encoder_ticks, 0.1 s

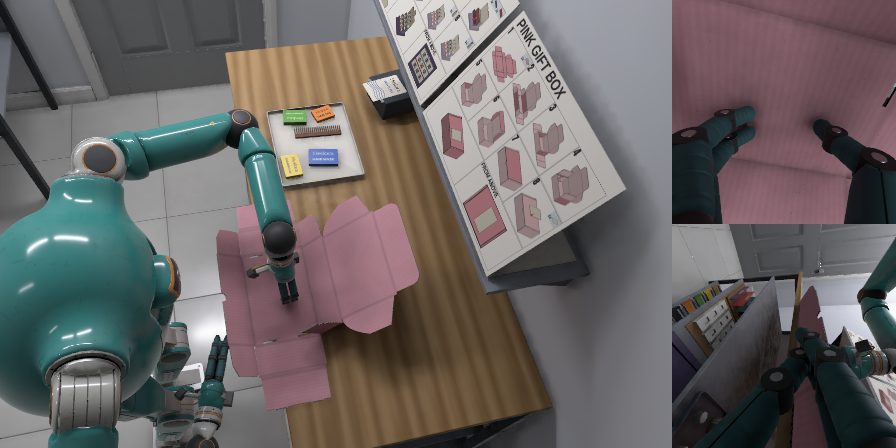R joints -3 59 -34 127 138 -25 -113, 240 -86 815, 26 95 -15, 5 14 99, 0, tips 0 24 142, 12 19 157, -12 22 157. L joints 89 42 -74 110 78 -87 6, 410 47 839, 2 -1 -100, -16 99 -1, 59, tips 0 39 145, 12 -37 146, -12 -38 147. Torso joints 445. Base. Camera 334 -531 2120, 16 49 -86, 98 -21 7
2015,2724,1663,3493,3623,1762,762,0,0,24,142,12,19,157,-12,22,157,3059,2530,1212,3304,2933,1062,2111,59,0,39,145,12,-37,146,-12,-38,147,445,0,0,2048

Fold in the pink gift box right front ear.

2062,2720,1638,3495,3618,1792,791,0,0,37,132,12,10,155,-12,13,156,3055,2526,1203,3299,2923,1064,2112,62,0,39,145,12,-43,148,-12,-37,146,444,0,0,2048
